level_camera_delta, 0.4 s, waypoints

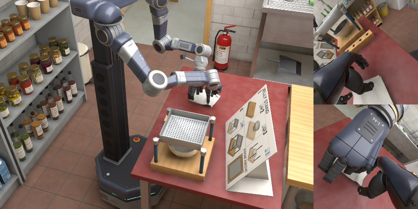R 275 1145 1427, 0 100 0, 31 0 95, 46, tips 15 16 124, 24 77 125, 6 77 125, -10 40 66, -21 39 60. L 190 1146 1459, 0 100 0, 32 -1 95, 46, tips 15 -16 124, 24 -77 125, 6 -78 125, -10 -40 66, -21 -39 60. Base. Camera 1205, 0 64 77, 100 0 0

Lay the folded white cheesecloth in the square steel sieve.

R499539501500513500488t500506500i500493500m500493500r500500500l500500500 L503540509500512500488t500493500i500507500m500507500r500500500l500500499
